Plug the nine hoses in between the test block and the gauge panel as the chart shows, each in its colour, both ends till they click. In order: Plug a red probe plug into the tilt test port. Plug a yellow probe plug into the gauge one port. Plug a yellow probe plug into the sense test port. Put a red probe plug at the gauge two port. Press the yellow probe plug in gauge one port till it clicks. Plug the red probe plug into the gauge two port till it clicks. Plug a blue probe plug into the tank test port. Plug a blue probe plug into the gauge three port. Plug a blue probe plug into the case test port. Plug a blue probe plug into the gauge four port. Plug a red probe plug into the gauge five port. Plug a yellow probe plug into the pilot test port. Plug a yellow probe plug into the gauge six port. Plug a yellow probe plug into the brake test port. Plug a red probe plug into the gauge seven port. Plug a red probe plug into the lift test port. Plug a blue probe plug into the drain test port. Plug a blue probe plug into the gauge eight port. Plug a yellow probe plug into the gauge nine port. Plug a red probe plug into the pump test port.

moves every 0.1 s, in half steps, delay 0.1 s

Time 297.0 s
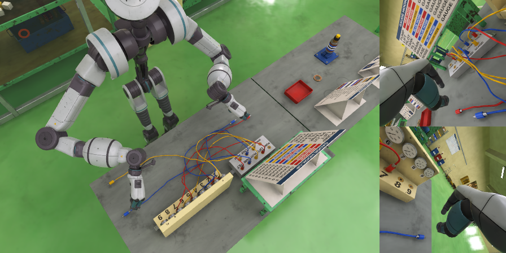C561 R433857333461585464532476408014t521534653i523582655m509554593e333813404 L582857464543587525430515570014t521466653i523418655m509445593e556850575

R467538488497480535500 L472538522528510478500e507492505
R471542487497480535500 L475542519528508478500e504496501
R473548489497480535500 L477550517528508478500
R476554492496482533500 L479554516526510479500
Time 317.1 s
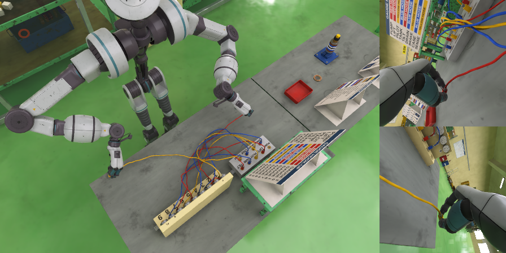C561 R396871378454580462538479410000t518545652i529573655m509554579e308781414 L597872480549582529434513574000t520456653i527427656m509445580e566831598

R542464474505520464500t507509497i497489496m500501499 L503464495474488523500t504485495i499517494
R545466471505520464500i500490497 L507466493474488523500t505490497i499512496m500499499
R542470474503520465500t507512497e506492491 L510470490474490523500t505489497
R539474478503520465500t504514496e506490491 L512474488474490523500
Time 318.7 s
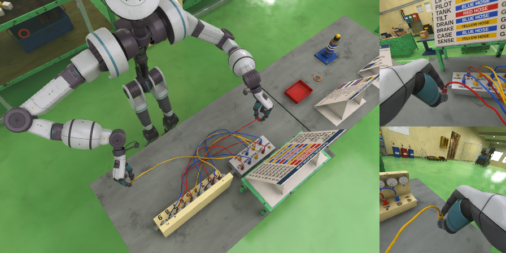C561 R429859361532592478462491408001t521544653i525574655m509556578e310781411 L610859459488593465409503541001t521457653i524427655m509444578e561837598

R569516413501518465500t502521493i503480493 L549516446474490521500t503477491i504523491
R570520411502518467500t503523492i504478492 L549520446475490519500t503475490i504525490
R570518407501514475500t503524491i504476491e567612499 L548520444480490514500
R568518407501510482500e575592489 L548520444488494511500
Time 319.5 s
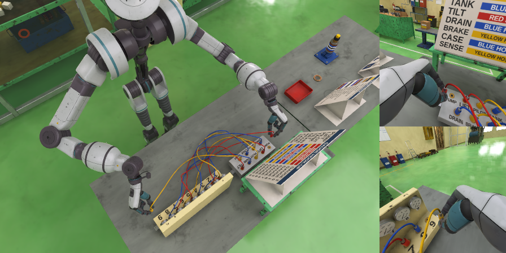C561 R455865327554580474448507415000t519545652i524573655m509556578e333821411 L628865437475580445406493533000t520456653i524427655m509444578e561846575

R511502484498500498500 L508502490
R501502496 Lt503481493i503518493
Rt504518494i503483494 Lt503488496i502511496
Rt503511497i502490497
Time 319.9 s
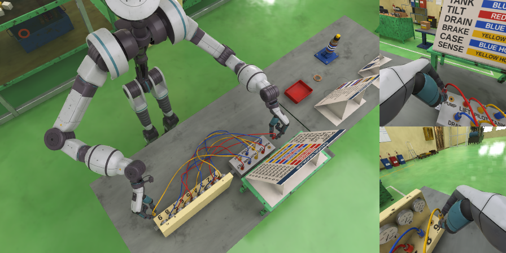C561 R458865323554580473448507415000t519545652i524573655m509556578e338824409 L630865435475580445406493533000t520456653i524427655m509444578e562846572

R500502500t503510497
hold
Rt502511497
R502500498 L498500498
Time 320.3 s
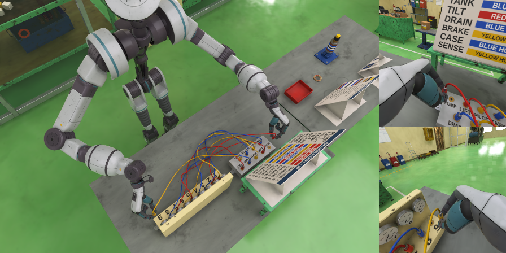C561 R458865323554580473448507415001t520544653i524574655m509556578e337824409 L630866435475580445406493533001t521457653i524427655m509444578e562846572

R516504489 L494502489498502498500
R531506480498498500500 L489504476
R542510474496496501500 L486506468500502498500
R541512472496496503500 L485506466500502498500
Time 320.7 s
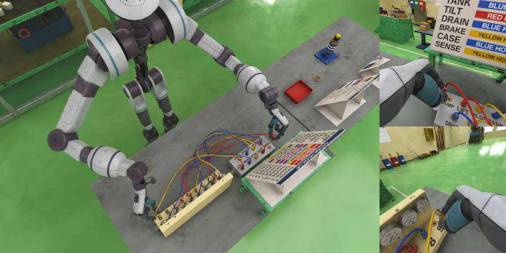C561 R461866321554579473448506415001t520544653i524574655m509556578e341827408 L628866432475579444406494534001t521457653i524427655m509444578e561847570

R536516475496496501500 L486512472500504498500
R529522482t503514495i502487496e529514494 L490520478498502498500
R517526491t503517494i502485495 L494524489
R506522497t503519493i502483494 L495524497
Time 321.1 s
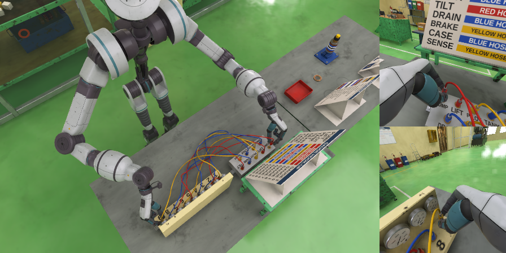C561 R469870316554579473450504413000t520544653i525574655m509556578e349831407 L626869426476579444407496535001t521457653i524427655m509444578e560849566

R498516502t503517495i502484495 L498516502
R498506502t502511497i501490497 L500506500
hold
L500500500
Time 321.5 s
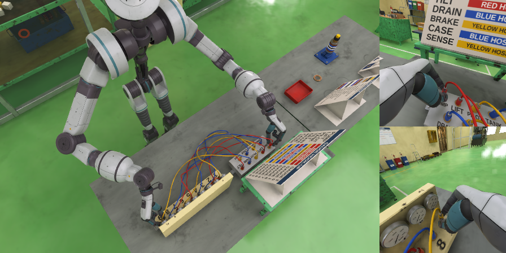C561 R469872316555579472450504413000t520544653i524574655m509556578e350832407 L626871426476579444406496535001t521457653i524427655m509444578e559850566

R500502500
hold
hold
R500502500501500504500 L500502500502502498500
R502506498501498506500 L500504500
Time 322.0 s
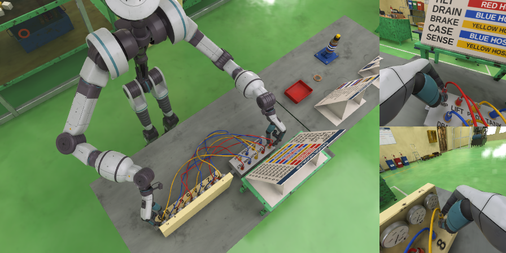C561 R469872316555579472450504413001t520544653i524574655m509556578e350832407 L626872426476579444406496535001t521457653i524427655m509444578e559850566

R502508498503498506500 L500506500502502498500
R500508498 L500508500
R500508500 L500510500
R500510500 L500510500
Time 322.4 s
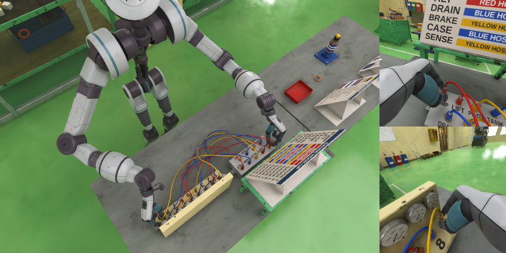C561 R469874315552581474451504413001t520544653i524574655m509556578e351832407 L626873426476580445407497536001t521457653i524427655m509444578e559850566

L500508500t501487497i502512497
R500502500
hold
hold
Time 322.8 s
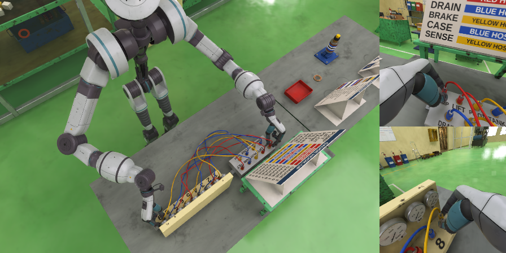C561 R469875316552581474451504413001t520544653i524574655m509556578e351832407 L626874426476580445407497536001t520456653i524426656m509444578e559850566

hold
R500506500t502513496i502487496 L500504500t502486495i502515495
R500510500t502514496 L500508498
R500514500t502516495i502485495 L500512498
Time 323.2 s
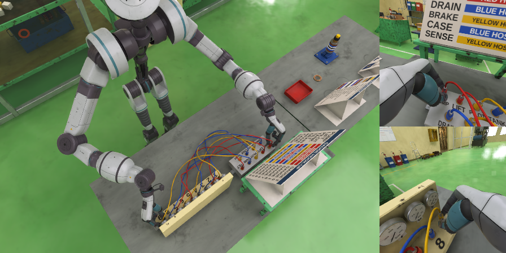C561 R469875316552581474451504413000t520544653i524574655m509556578e351832407 L626875426476580445407497536000t520456653i524426656m509444578e558850566

R500514500t502513496i502488496 L500512500t502489497i502511497
Rt501504499i501496499 Lt500496499i500504499
R502502500t500499500i500501500 L500504498t499500500i500499500
R502498500 L500498498
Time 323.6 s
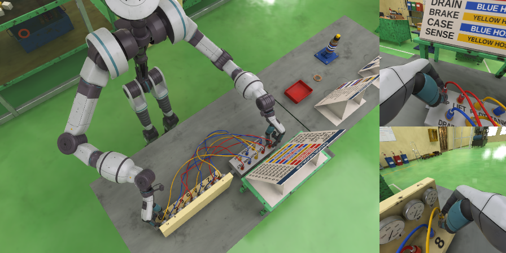C561 R468877316552581474451504413001t520544653i524574655m509556578e351833408 L626876426476580445407497536002t521457653i524426656m509444578e558850566

R502492498t500499500i500501500 L500492498t500501500i500499500
R504476497t500499500i500501500 L499478496i500499500
R503462495t502502500i500497499m500499515e500486488 L499466494t502497499i501506498m500502515
R504470497t502508498i501491497m500498512e500486490 L499472496t502491498i501511497m500502513
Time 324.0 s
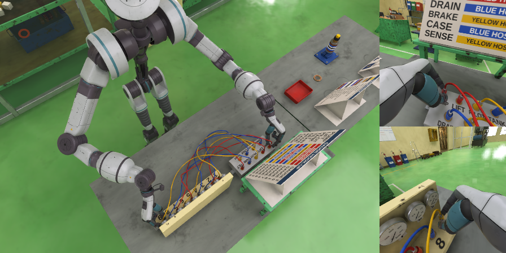C561 R469874315552581474451504413004t520542653i524576655m509556578e351833407 L626873426476580445407497536004t520458653i524424656m509444578e558850565

Rt503513497i502487496m500499506 Lt502487496i502515495m500501506
R500504500500500500500t502516495i502485495m500500496 L500504500t502487496i502513496m500500496
R500504500t501511497i501490497m500500496 L500504500m500500496
R500504500m500500496 L500504500m500500496
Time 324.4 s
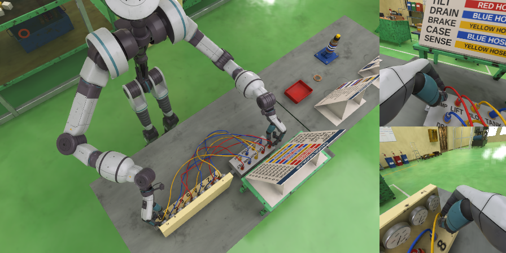C561 R469871315552581474451504413000t521546652i525570654m509554586e351831406 L626871426476580445407497536000t521454652i525430654m509446586e559849565

R500506500t502512496i502489496m500500496 L500508500t502486496i502515495m500500496
R500518500t502515495i503485495 L500520498t502483494i503517493
R500532500t502518493i503483493m500500496 L500532498t502479493i503520492m500500496e498504502
R500544500t502521492i503480492m500501497 L500542498t503476491i504523490m500499497
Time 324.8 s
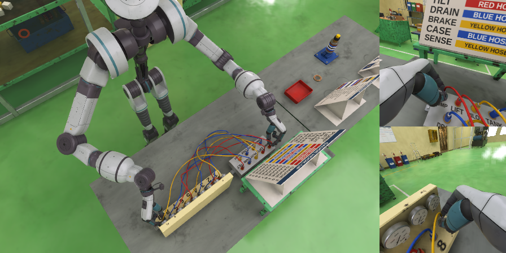C561 R469872315553581473451503413000t522547652i525570654m509554582e351831406 L626872425476580445407498536000t522454652i525431654m509446582e559849565

R502550500t502524490i503477490 L500550500t503473490i504525489
R504542497t501526489i504475489m500501498 L499538494t503473489i505526488m500498498
R504538497i505476490m500501499 L497532493m500499499
R504520497t500517494i503484494m500500502 L498512490t500483493i502517493m500500502
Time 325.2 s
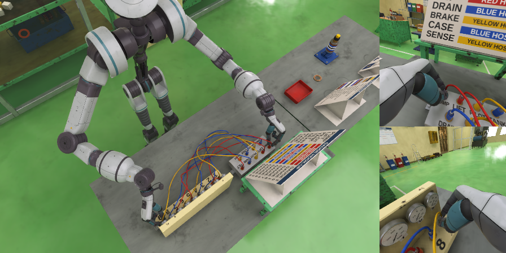C561 R469874316554580472451503413000t524547652i526569653m509555579e352833407 L626875427477579444407498536000t524453652i526432654m509444579e558850566

R502500498t498500499i499500499m500498509e497492493 L499492494t498500498i499500498m500500507
R487486507t498489501i499511501m500499512e478482494 L506478509t498512501i498488501m500501512
R470476516t497487501i498513501e464474501 L511470526t498514501i498486501m499501510
R472474516t497487501i498513502m500501506e470478504 L512468528t499514502i498486502m500501505
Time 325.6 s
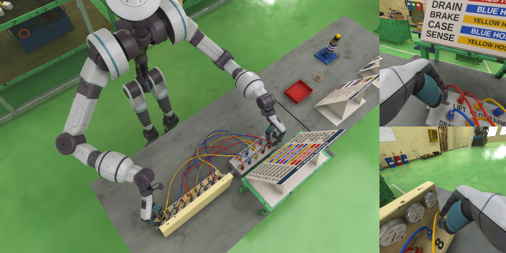C561 R467874316552581474451504413002t523542652i524575654m509554588e350831407 L627874428476580446407496536002t522458652i524426654m509445588e559850567

Rt499494501i499505501 Lt499506501i499495501m500500503
Rt500499500 Lt500501500m500500502
Ri500498500 Li500502500
hold
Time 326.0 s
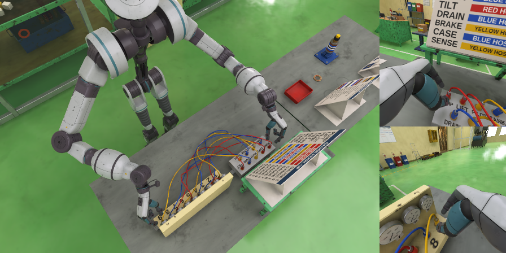C561 R464870318552581473451503413015t521533653i523583655m509555592e346829407 L627870431476580445407497536015t521467653i523417655m509446592e561848570

Ri500499500
hold
R497504505 L497504505
R496506503
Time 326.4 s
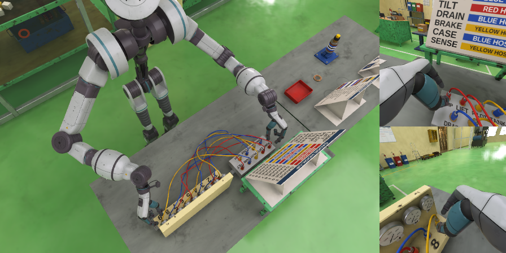C561 R464870318552581473451503413014t522534653i523582655m509555592e346829407 L628870431476580445407497536014t521466653i523418655m509446593e561847570

hold
L500506500
hold
hold
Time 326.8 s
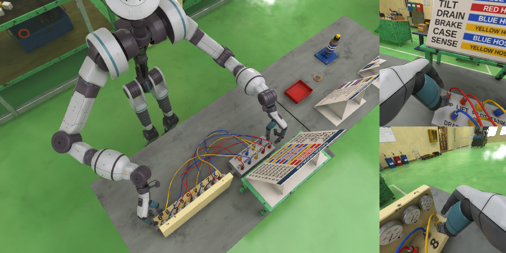C561 R464870318552581474451503413014t522534653i523582655m509555592e345829407 L628870431476580445407497536014t521466653i523418655m509446593e560847570

R482466514500496500500 L493466526
R465432527500492500500 L486430552
R455408543500486500500e422420495 L476408574
R461422563500478502500e418410498 L465422580
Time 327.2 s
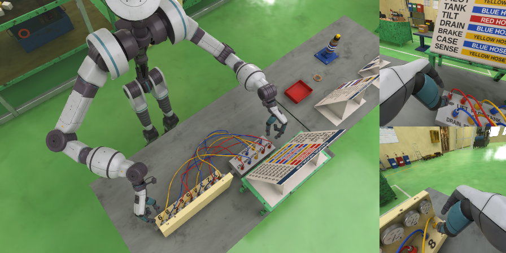C561 R460861321553581475454503411014t522534653i523582655m509555592e340824407 L626861437477580445407498536014t521466653i523418655m509446593e561846575

R474436574500474502500e421408501 L453438584
R486450586502472500500e428410506 L447450584
R496466596502472500500e438416508 L438468587
R502476606502470500500 L432478589
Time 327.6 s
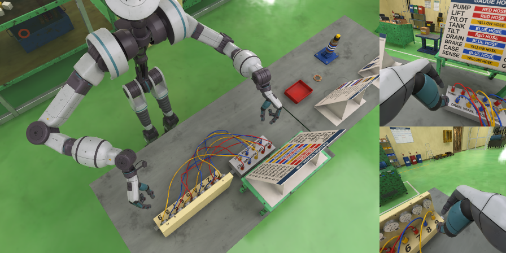C561 R456849337557581484470503405014t522534653i523582655m509555592e325807407 L617849454477580445407498536014t521466653i523418655m509446593e560841592

R505488611502470500500 L425488588
R506498613502468500500 L423500584
R503506601502468500500 L427506575
R498506586502472500500 L437508565
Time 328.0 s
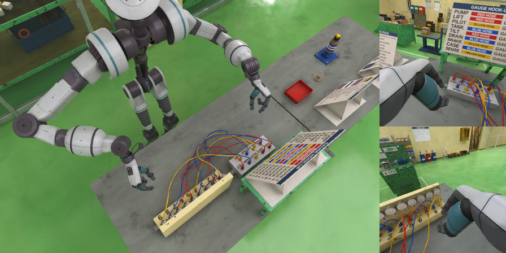C561 R457846360559581496490502401014t522534653i523582655m509555592e315792409 L602847471477580445407498536014t521466653i523418655m509446593e550838612

R494508562502482502500 L455508550
R492506542 L470506534
R494504522502496500500 L487502517
hold
